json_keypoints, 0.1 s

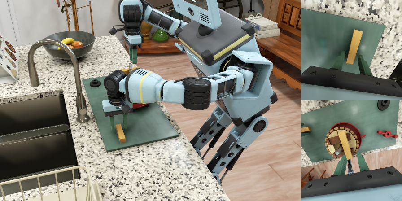R 454 -36 215, 1 0 -100, 0 -100 0, 32. L 589 207 39, 0 -1 -100, 100 -5 0, 40. Base. Camera 801 1272 814, -27 -81 -52, -95 31 0
{"right": {"points": [453.4, -36.3, 334.6, 453.9, -10.1, 214.6, 454.1, -61.9, 214.5]}, "left": {"points": [589.0, 207.5, 158.6, 618.5, 205.5, 38.5, 558.5, 208.4, 38.8]}, "base": [0.0, 0.0, 0.000]}

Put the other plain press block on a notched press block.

{"right": {"points": [460.1, -76.9, 337.6, 462.9, -50.8, 217.6, 458.5, -102.4, 217.5]}, "left": {"points": [588.5, 206.4, 154.1, 604.2, 205.0, 34.1, 572.2, 206.6, 34.1]}}
